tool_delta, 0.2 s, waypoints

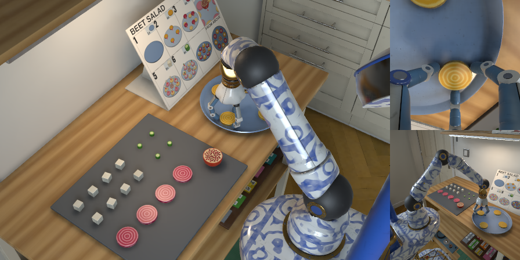R 110 1104 1038, 0 100 0, -56 0 -83, 58, tips 0 -36 147, 32 18 146, -32 19 146. Base. Camera 1127, 0 75 66, 100 0 0

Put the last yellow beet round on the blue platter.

R500504484500500500520t500491500i508505500m491505500 B500500500
